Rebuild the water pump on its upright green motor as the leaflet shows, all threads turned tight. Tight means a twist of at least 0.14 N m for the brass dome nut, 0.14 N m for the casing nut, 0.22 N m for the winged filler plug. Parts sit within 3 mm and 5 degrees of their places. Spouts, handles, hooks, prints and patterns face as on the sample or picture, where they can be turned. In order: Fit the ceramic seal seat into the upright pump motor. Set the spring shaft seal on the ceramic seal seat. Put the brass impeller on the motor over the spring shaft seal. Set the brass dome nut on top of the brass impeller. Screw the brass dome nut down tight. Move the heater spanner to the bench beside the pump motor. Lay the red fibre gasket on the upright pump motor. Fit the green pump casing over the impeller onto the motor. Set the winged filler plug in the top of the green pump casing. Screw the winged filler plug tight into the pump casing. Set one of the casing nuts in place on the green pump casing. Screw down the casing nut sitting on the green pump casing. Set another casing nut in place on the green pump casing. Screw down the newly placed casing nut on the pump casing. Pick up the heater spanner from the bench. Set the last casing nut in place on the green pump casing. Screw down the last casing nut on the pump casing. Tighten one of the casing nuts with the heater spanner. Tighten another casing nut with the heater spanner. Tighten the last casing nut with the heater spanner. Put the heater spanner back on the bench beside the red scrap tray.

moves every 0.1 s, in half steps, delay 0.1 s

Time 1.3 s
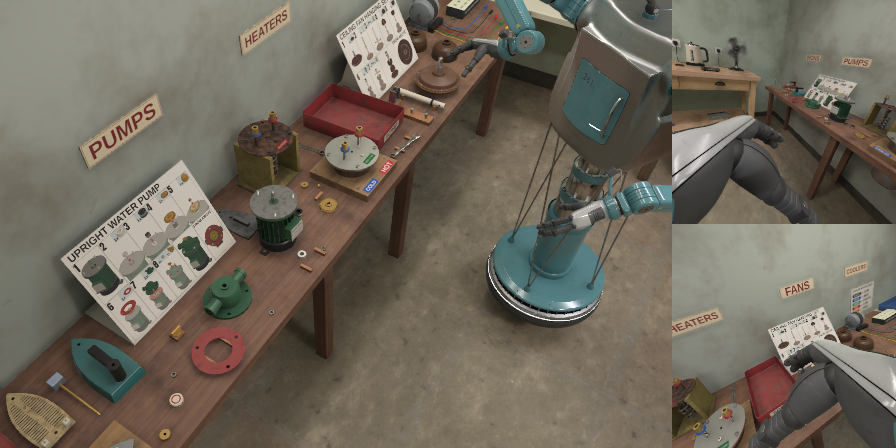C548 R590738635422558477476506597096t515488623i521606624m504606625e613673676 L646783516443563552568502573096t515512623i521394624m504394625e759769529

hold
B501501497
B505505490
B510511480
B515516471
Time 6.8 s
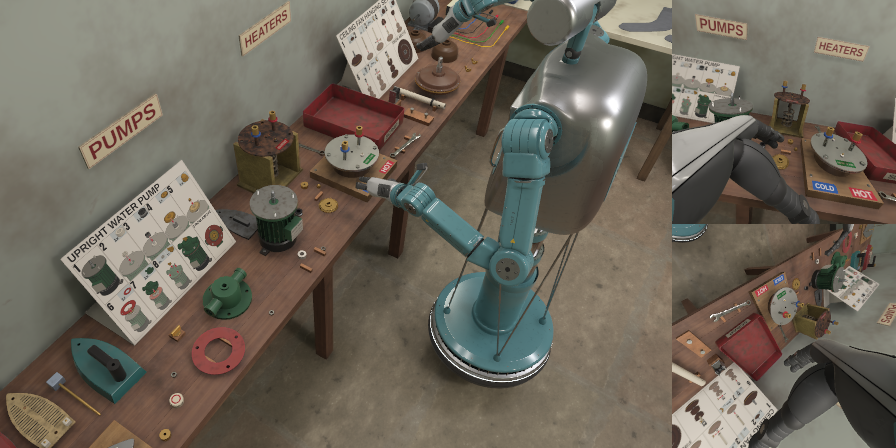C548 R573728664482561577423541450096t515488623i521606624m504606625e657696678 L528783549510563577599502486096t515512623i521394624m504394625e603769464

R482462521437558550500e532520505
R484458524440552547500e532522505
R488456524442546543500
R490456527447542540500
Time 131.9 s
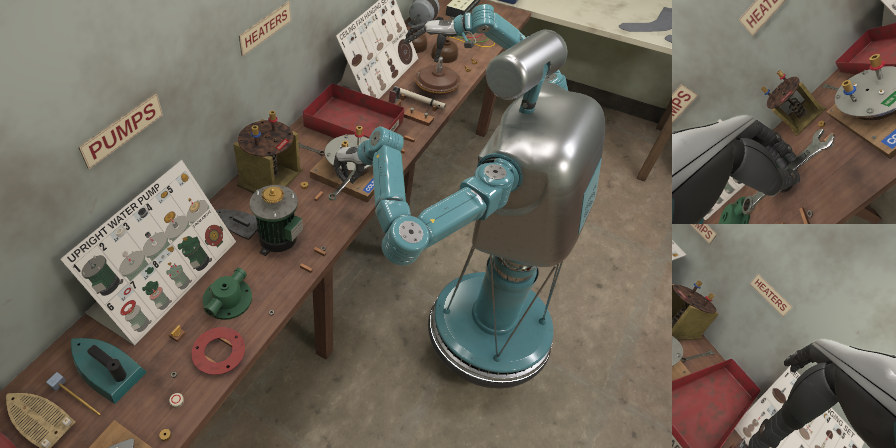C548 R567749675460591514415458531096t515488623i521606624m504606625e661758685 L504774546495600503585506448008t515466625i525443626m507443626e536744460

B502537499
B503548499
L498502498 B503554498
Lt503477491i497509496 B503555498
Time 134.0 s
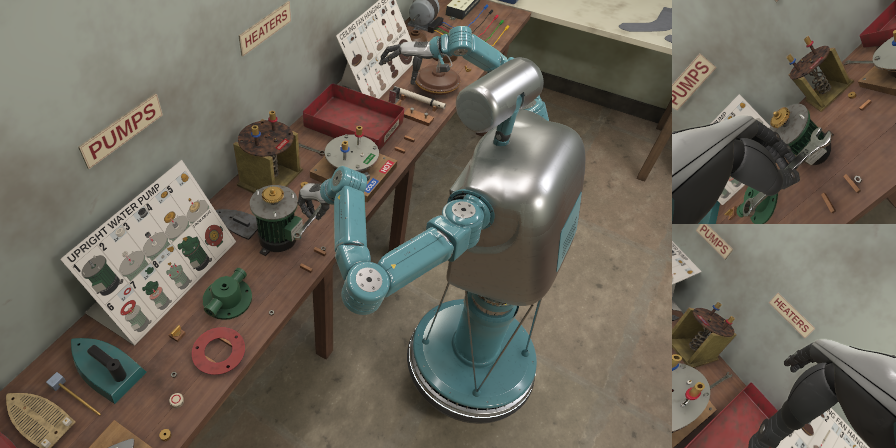C548 R545749643461591514415458532096t515488623i521606624m504606625e638758651 L481780514495600503585506447008t515465624i523442625m507442626e512746427

L500606498
L502614500
L502614500
L502606500
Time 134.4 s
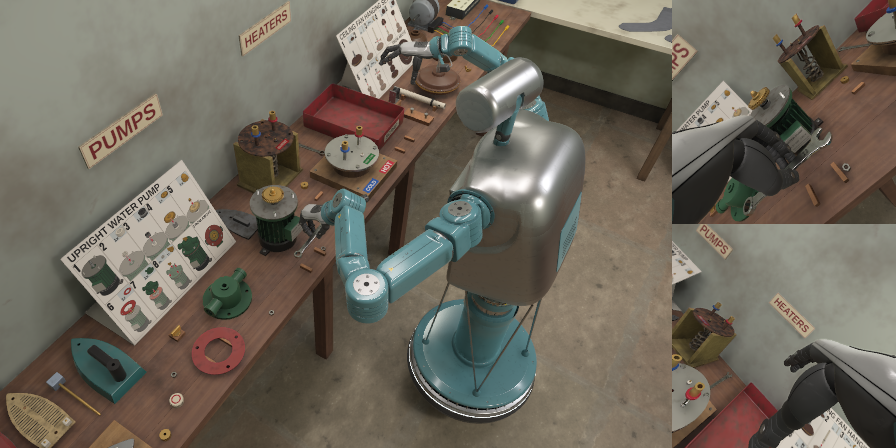C548 R545749642461591514415458532096t515488623i521606624m504606625e638758651 L481801514495600503585506447008t515465624i523442625m507442626e513751426

L500584498
L500558498
L500528500500502500500t502479492i499510497m498511495
L502508500
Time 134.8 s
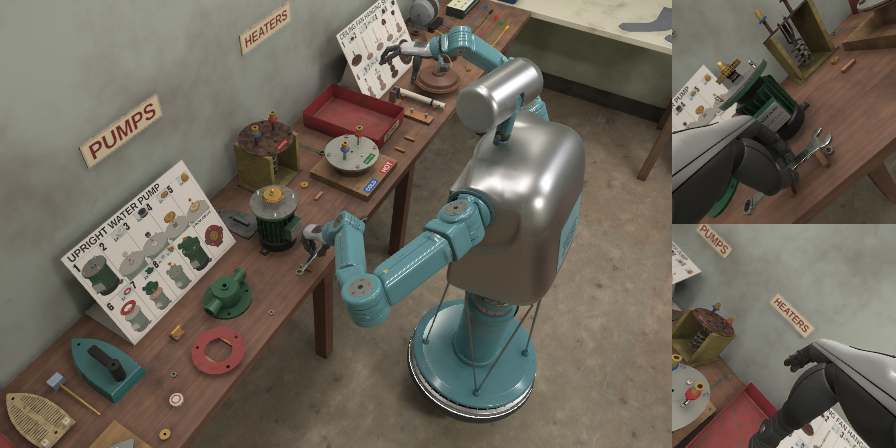C548 R545749642461591514415458532096t515488623i521606624m504606625e638758651 L481819514495600503585506447008t515465624i523442625m507442626e512757428

hold
hold
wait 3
L498498502
hold
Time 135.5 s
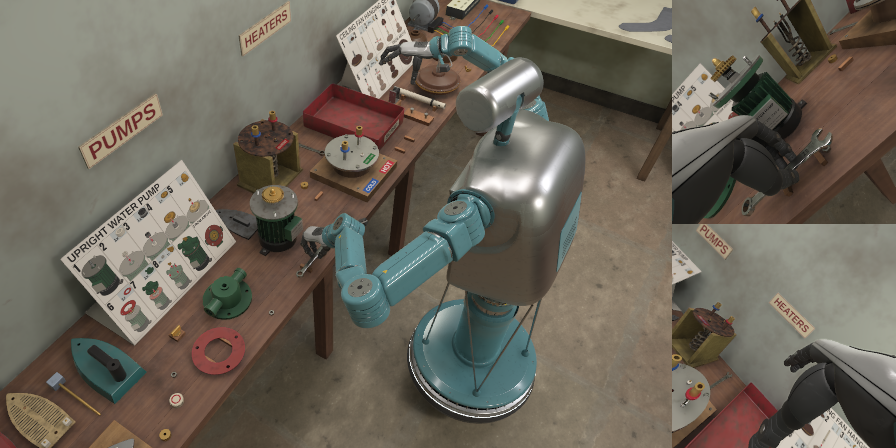C548 R545749642461591514415458532096t515488623i521606624m504606625e638758651 L481821514495600503584506446008t515465624i525442626m505442626e512757428

hold
hold
L495510503e494500509
L489522508e490504514
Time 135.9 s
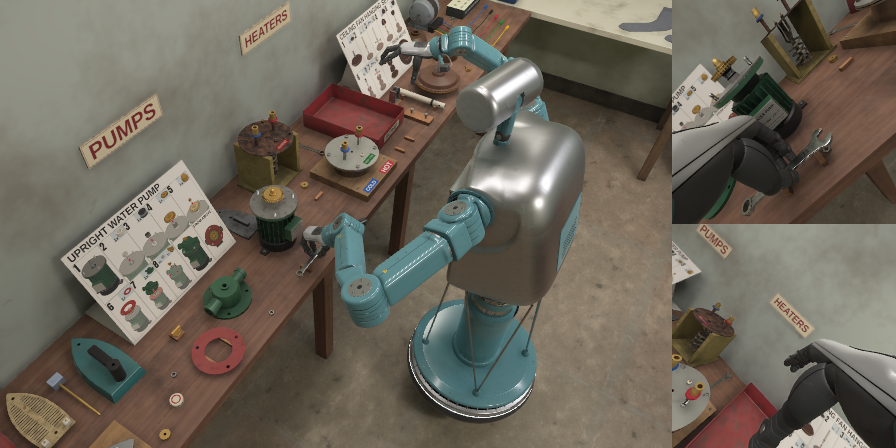C548 R545749642461591514415458532096t515488623i521606624m504606625e638758651 L481820514495600503584506446008t515465624i525442626m505442626e512757428

L484528510
L489528508
L493522503t501479492i497511496
L498514500
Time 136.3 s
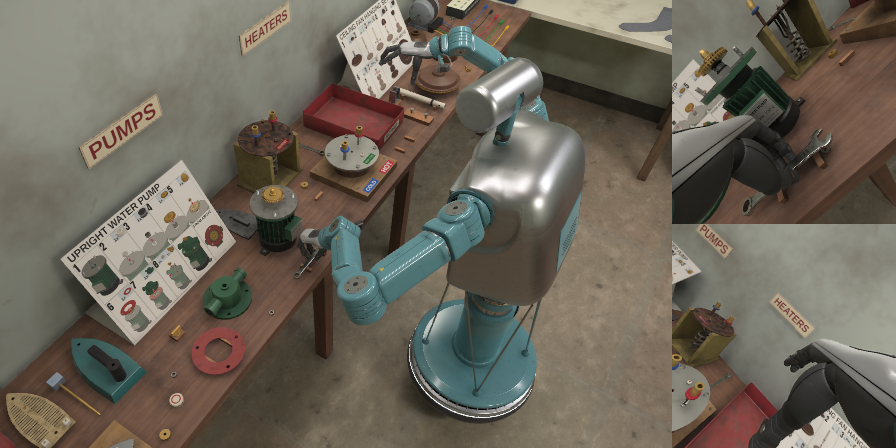C548 R544749643461591514415458532096t515488623i521606624m504606625e638758651 L478826516495600503584506446008t515465624i525442626m505442626e510759431

L500508500
hold
hold
hold
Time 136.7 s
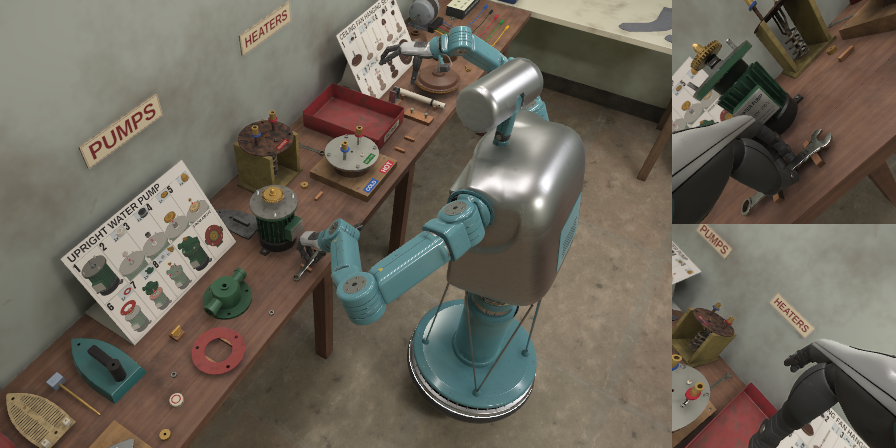C548 R545749643461591514415458532096t515488623i521606624m504606625e638758651 L478828516495600503584506446008t515465624i524442626m505442626e510760431

Rm500499500
Ri498500500m500485500
Ri496500500m500453485
Ri495500500m501444465
Ri496500500m502456453
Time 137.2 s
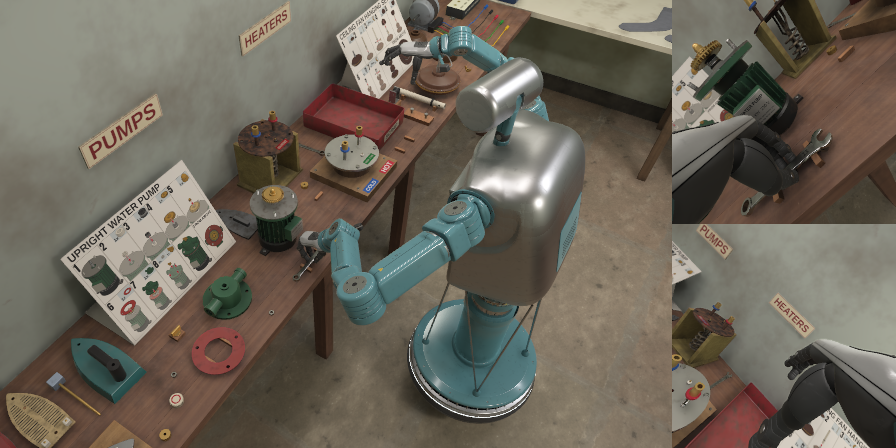C548 R545749642461591514415458532087t515488623i519605624m504575620e638758651 L478828516495600503584506446008t515465624i524442626m505442626e510760431

Rm502481463
hold
Rm501498493
Rm500499498
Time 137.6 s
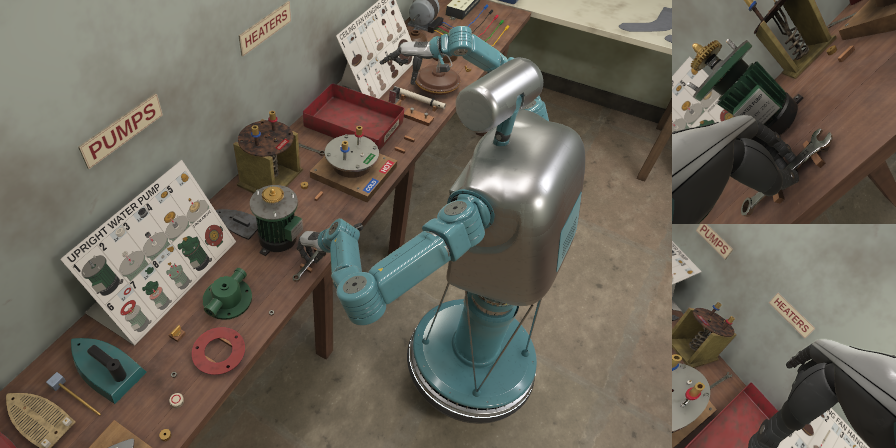C548 R545749642461591514415458532072t515488623i516605624m506544576e638758651 L478828516495600503584506446008t515465624i524442626m505442626e510760431

R496500489498502500500t500505501i500490501 Lt500489497i499506498m500506497
R484500471494504499500t500511502i500484501 L500498500t500499500i500501500m500501500
R470500446490506498500t500512501i500484497 Lt500501500i500499500m500499500
R458500424487508496500t500511499i500487489 Lt500501499i500498500m500498500
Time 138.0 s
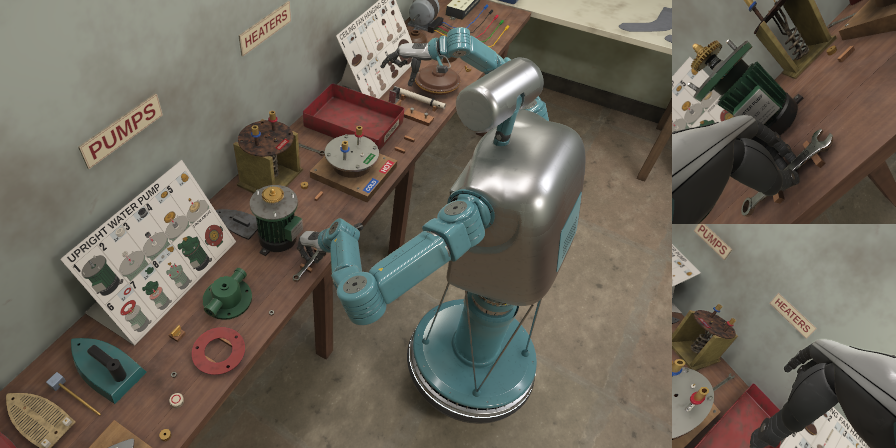C548 R542749638461591513415459535058t515495625i516593625m506543575e635759652 L478828516495600503584506446010t514467625i524441626m505442626e510760431

R450498407483510495500t500510494i501488483 Lt500501500i500497500m500498500
R446498398481512495500t500511488i501492486 Lt500502500i500497500m500497500
R444500396481514495500t500512484i500497493e383476462 L502486498t500503500i500497500m500497500
R444500394481512495500t500505491i500499498e403452464 L507466497t500501500i500497500
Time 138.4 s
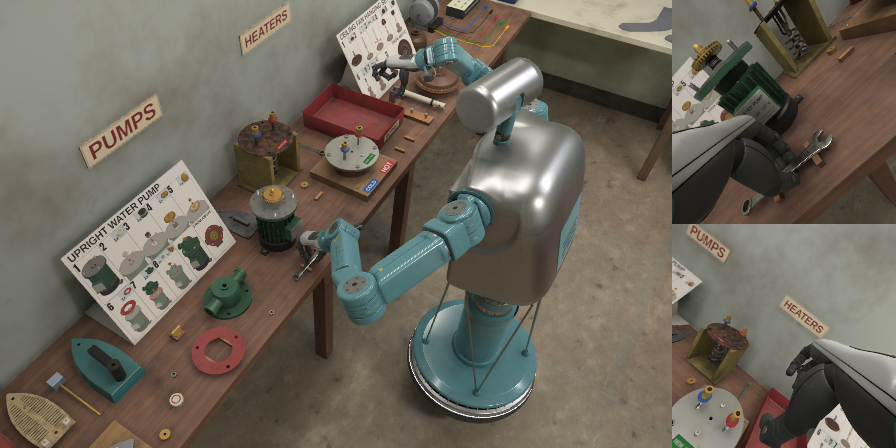C548 R532749618465594503417467546036t516510617i517578608m506543575e611758648 L478827516495600503584506446015t514469624i524438626m505439626e510760431

R444498394478512496500t500505493e423428465 L511434494503502496500t501500500i500499500
R444500396478512496500t499502500i500497499m500500499e432420460 L514402488508506489500m501499499
R446500396480512497500t500501498i499500500e433426451 L507382493513512484500i500501499m501500499
R446500396480512497500t500502499i500498499e431442440 L493374503517518481500
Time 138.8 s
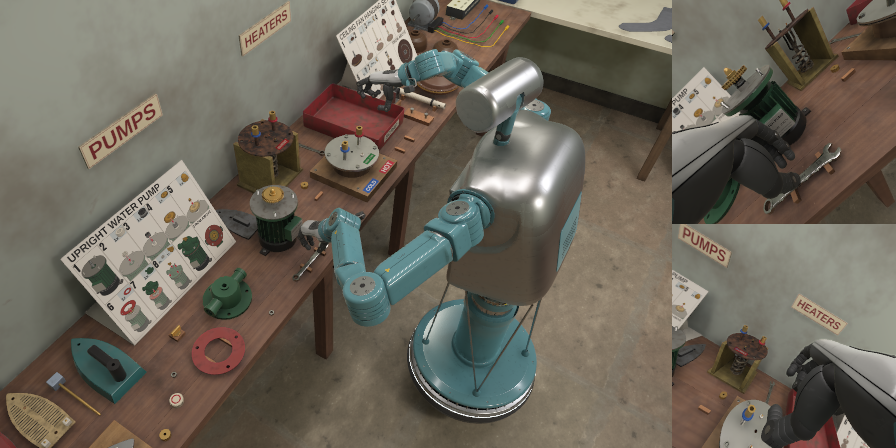C548 R519749595468594492421478558029t515516609i516576607m506543574e593744640 L481811514500600507583504444018t515469624i524437626m506437626e513754426

R444500398478512496500t501501497i500501500e434448432 L477372516520518479500
R444500398478512496500t501501498m500500501e439450425 L467374529522518479500
R446500398478512496500t500500499e450444423 L461380540519516481500
R449500400480512497500e455450418 L456388545515514484500
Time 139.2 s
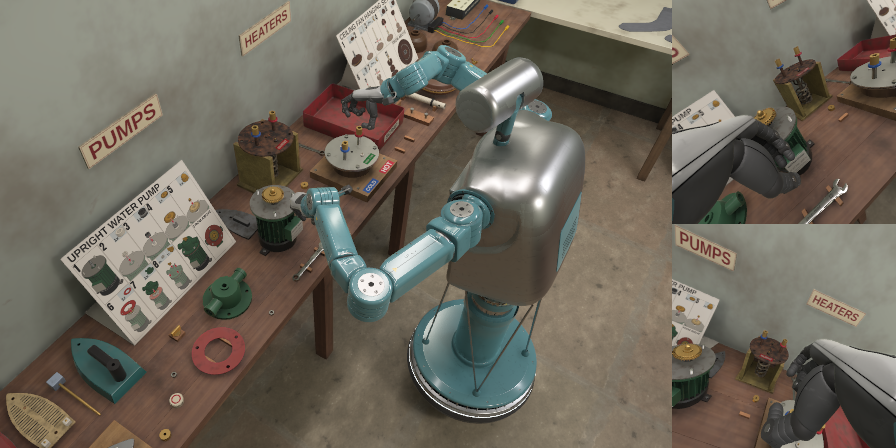C548 R507749572470593481427490567028t516517607i516577607m506543574e578732625 L476784519516597520575501434017t515469624i524438625m506437625e514747425

R455500416482510497500e460474424 L461408542512512486500
R466500436486508498500 L472434532512512486500
R480500462492504499500 L485464518510508489500
R492498485 L493486507507504495500
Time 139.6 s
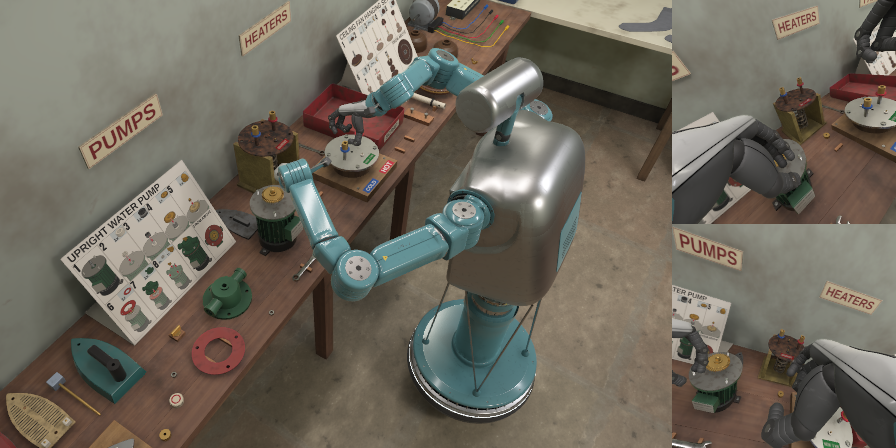C548 R499749556471592473432500573028t516517607i516577607m506543575e570725610 L469766527529592527569500427017t515469624i524437625m506437625e506744435

hold
L500502500500500500500
hold
hold
hold
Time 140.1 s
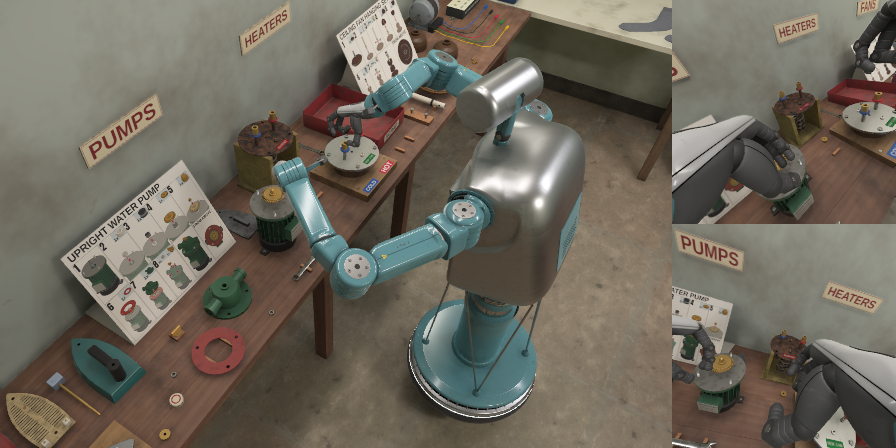C548 R498749555471591472432500573028t516517607i516577607m506543575e569725608 L469765528530591528568500427017t515469624i524437625m506437625e505744437

L500502498
hold
L500502500
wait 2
Li500499500
Lt500505501i500493502m500503498
Lt500517502i498479503m499514486
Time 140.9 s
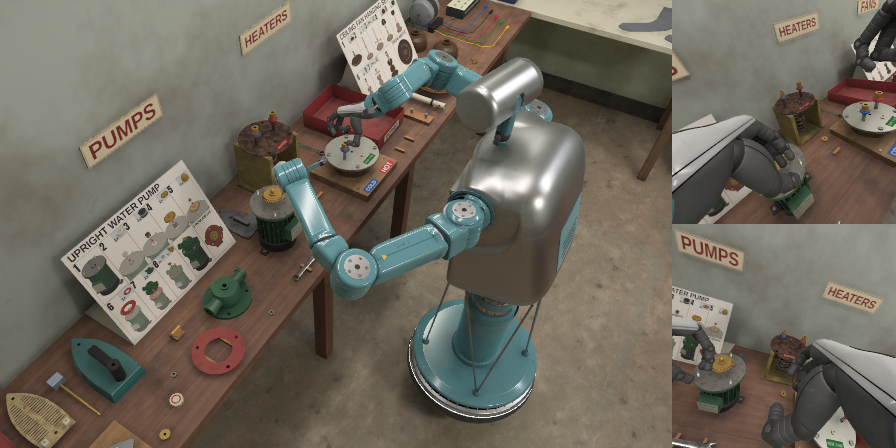C548 R498749555471591472432500573028t516517607i516577607m506543575e569725608 L469766527530591528568500427017t515469624i524437625m506437625e505745436

Lt500532501i495467501m499518468
Lt500536498i495466497m500515458
Lt500528497i494476496m501507467
Li495488497
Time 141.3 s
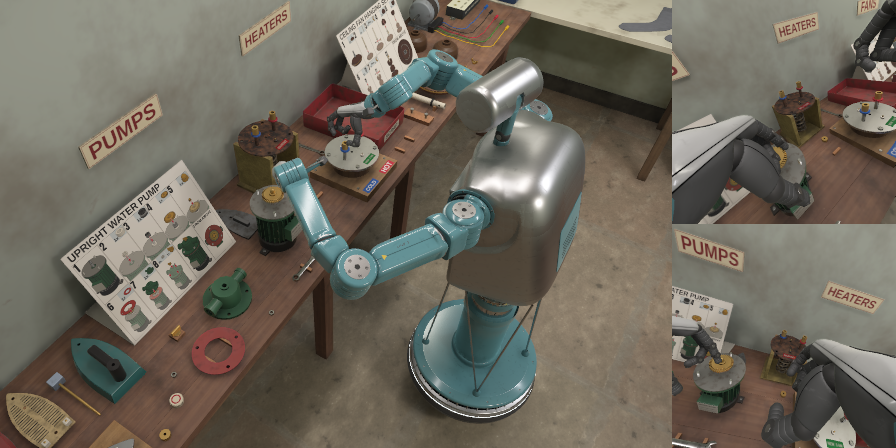C548 R498749555471591472432500573028t516517607i516577607m506543575e569725608 L469766527530591528568500427051t515497626i520406627m505456595e505745436

Lm500501494
Lm500499495
hold
hold
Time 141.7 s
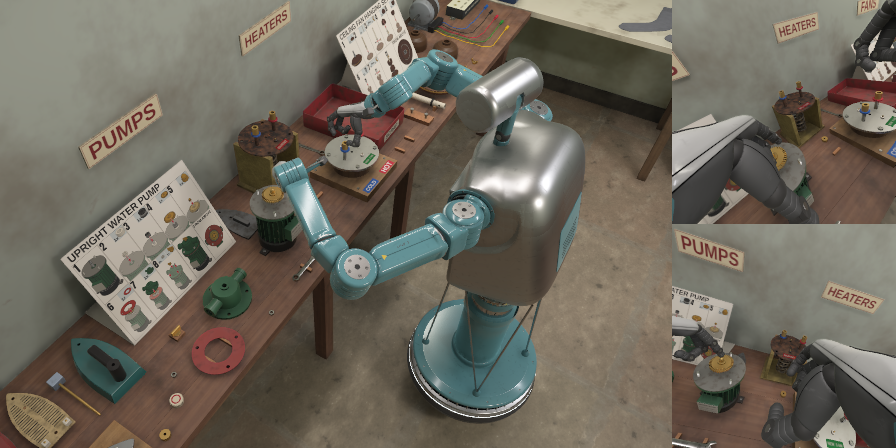C548 R498749555471591472432500573028t516517607i516577607m506543575e569725608 L469766527530591528568500427071t515512623i515395624m506457577e505745436

B500501500
B500506500
B500515500
B500525500
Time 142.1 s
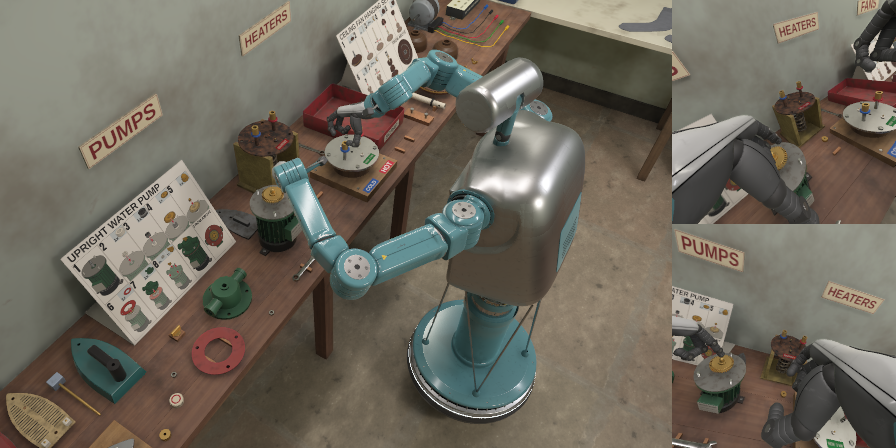C548 R498748554470591472432500573028t516517607i516577607m506543575e568725607 L468765527530591528568500427071t515512623i515394623m506456574e505745436

B500533500
B501540500
B501546500
B501552499
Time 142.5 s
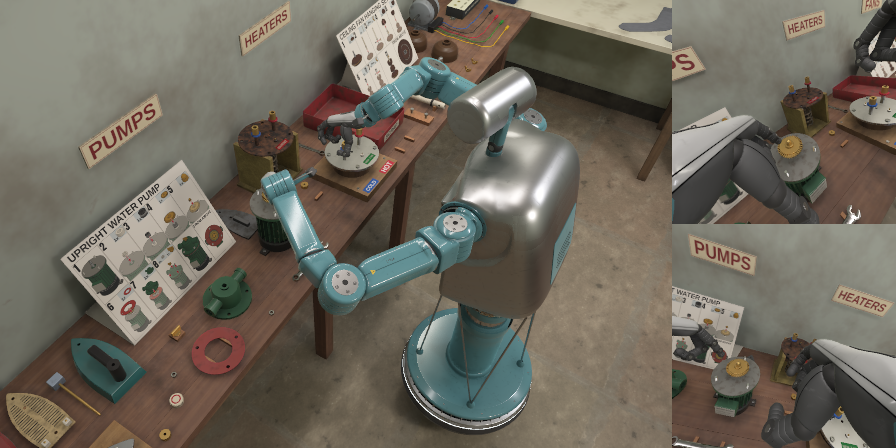C548 R490748543470591472432500573028t516517607i516577607m506543575e561725596 L461765515530591528568500427071t515512623i515394623m506456574e497745424

B500557499
B500562500
B501565500
B501567499
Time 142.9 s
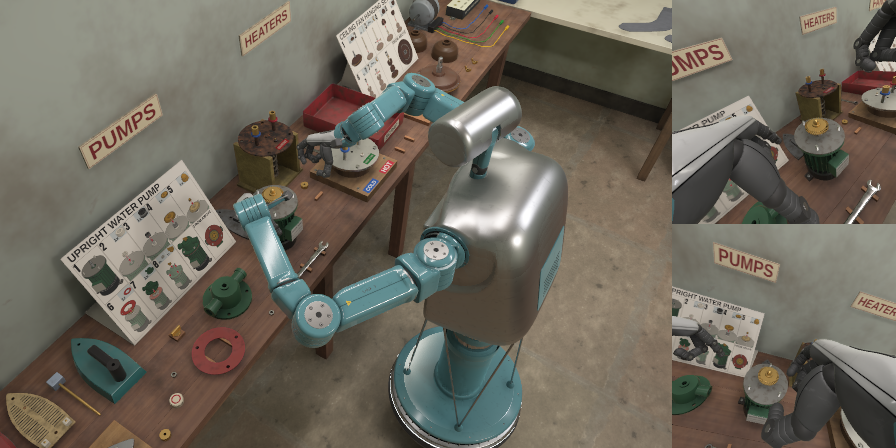C548 R477748522470591472432500573028t516517607i516577607m506543575e547725575 L447765494530591528568500427071t515512623i515394623m506456574e483745403

B501568499
B501568500
B501567500
B501565500
